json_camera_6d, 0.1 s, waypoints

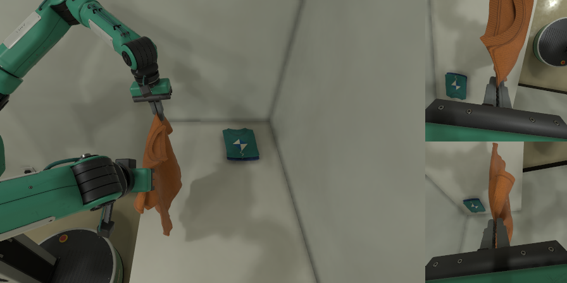R -174 94 608, 10 13 99, -99 4 9, 4. L -170 -81 787, 11 74 66, -99 8 8, 3. Base. Camera 1018, 4 -68 -73
{"right": {"position": [-0.174, 0.094, 0.608], "rotation": [0.032, 0.991, -0.130, -0.995, 0.044, 0.091], "gripper": 0.004}, "left": {"position": [-0.170, -0.081, 0.787], "rotation": [-0.008, 0.666, -0.746, -0.994, 0.078, 0.081], "gripper": 0.003}, "base": [0.000, 0.000, 0.000]}

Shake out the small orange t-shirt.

{"right": {"position": [-0.170, 0.096, 0.607], "rotation": [0.033, 0.991, -0.133, -0.995, 0.046, 0.093], "gripper": 0.006}, "left": {"position": [-0.164, -0.089, 0.777], "rotation": [-0.027, 0.701, -0.712, -0.994, 0.059, 0.096], "gripper": 0.000}, "base": [0.000, 0.000, 0.000]}
